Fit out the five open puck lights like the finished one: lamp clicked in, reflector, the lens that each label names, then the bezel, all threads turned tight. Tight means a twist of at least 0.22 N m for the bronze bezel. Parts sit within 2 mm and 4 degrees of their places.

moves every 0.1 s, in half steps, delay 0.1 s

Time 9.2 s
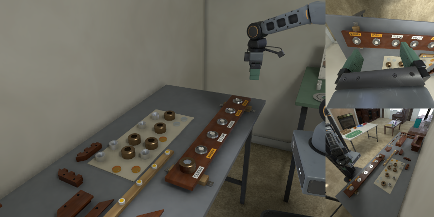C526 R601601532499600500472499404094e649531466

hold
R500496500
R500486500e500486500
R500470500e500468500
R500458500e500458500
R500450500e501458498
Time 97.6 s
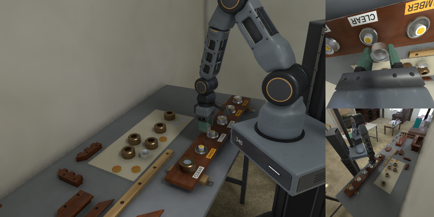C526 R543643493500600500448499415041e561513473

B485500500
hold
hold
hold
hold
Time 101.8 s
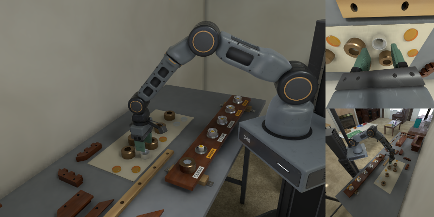C526 R475649475500600499463499407053e534542461

R502518501
R503534500500498500500
R503542500
R500536500
R500528500
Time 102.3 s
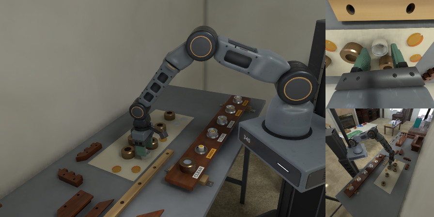C526 R475656475500600499463499407053e533545462

R500518500500500500485
R500510500
hold
R500502500
hold
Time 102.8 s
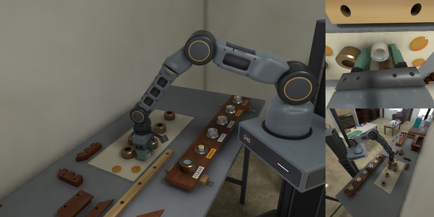C526 R475660475500600499463499407047e531549462

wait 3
R500500500500500500497
hold
hold
R500476500
R503450500
R521428499500504500500
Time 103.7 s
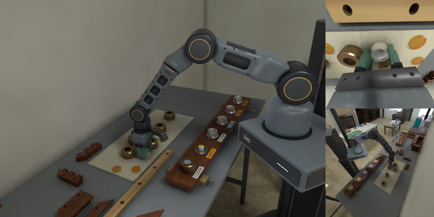C526 R475657475500600499463499407040e532547462

R544420496500506500500
R574434491500508500500
R603458488500508500500
R617480486501510498500
R621492487501510498500
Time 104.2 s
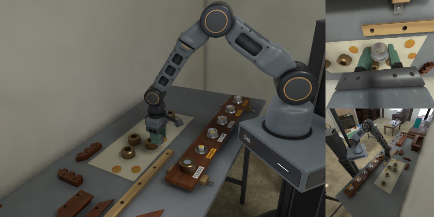C526 R493641473499600500458499409040e544527460

R621500487498510499500
R619500485498510499500
R608500487500508500500
R591502489501506498500
R567508491500504497500
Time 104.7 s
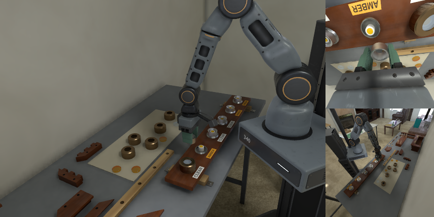C526 R524641469499600500450499413040e557515459

R542512494
R521510499
hold
R500500500
hold
R500502500
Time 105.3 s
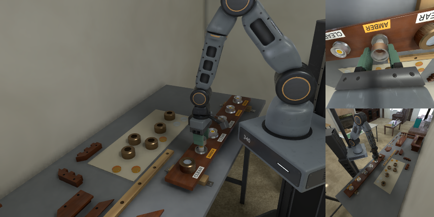C526 R532643468500600500449500414040e559513460

R500512500
R500522500
R500526497
R501526498
R500522500
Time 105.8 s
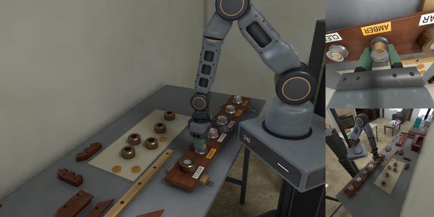C526 R532647468500600500449500414040e555516461

R500516500
R500510500
R500506500499500502512
hold
hold
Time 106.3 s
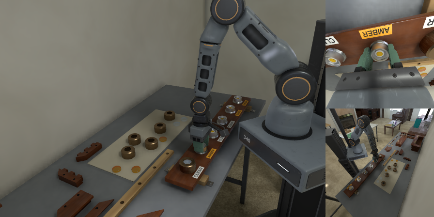C526 R532651468500600499449499414040e552519462

R500500500
hold
hold
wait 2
R494476498
R481456495500500500495
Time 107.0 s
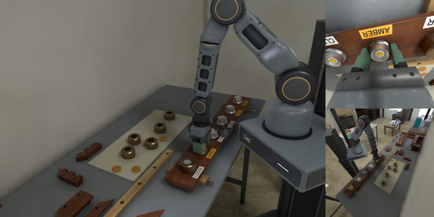C526 R532651468500600499449499414052e552519462

R446458489
R406476481
R383490476
R378496472
R377498474502500501500
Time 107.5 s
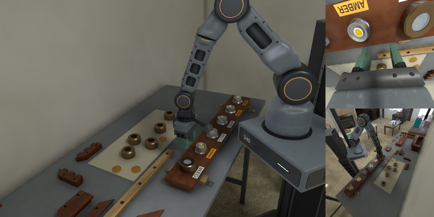C526 R514643464500600499449499414047e552518456

R375502473
R375504473
R377508474
R390522476
R409534481
